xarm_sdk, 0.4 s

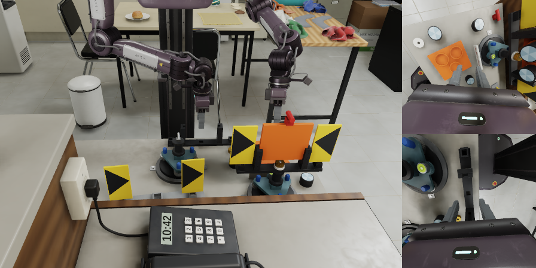R 194 87 105, 0 0 -100, -100 0 0, 48. L 308 339 169, 34 0 -94, 88 -35 32, 32. Base. Camera 1193 -2 764, -81 7 -58, 7 100 3
right.set_servo_cartesian([193.6, 87.4, 104.8, -179.9, 0.0, -89.8])
right.set_gripper_position(373)
left.set_servo_cartesian([307.7, 338.5, 169.3, 161.2, -7.0, 70.5])
left.set_gripper_position(249)
base.move(0.0, 0.0, 0.0)

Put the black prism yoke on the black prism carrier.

right.set_servo_cartesian([195.6, 90.5, 41.7, -179.9, -0.1, -90.3])
left.set_servo_cartesian([307.8, 338.8, 169.1, 161.2, -7.0, 70.5])
base.move(0.2, -0.1, 0.0)
